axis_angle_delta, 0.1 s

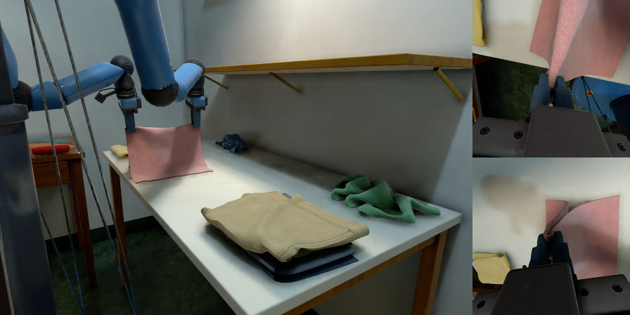R 602 -202 174, 26 8 -96, -76 -60 -26, 9. L 448 -1 175, 26 8 -96, -76 -60 -26, 10. Base. Camera -587 -565 350, 96 16 -25, 16 -99 0

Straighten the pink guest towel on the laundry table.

right position: 1.5 1.8 1.6; rotation: 0.32 -0.93 0.19 2.8; gripper: 0.6
left position: 1.3 1.7 1.5; rotation: 0.15 -0.97 0.17 2.8; gripper: 0.5
base: 0.0 0.0 0.0
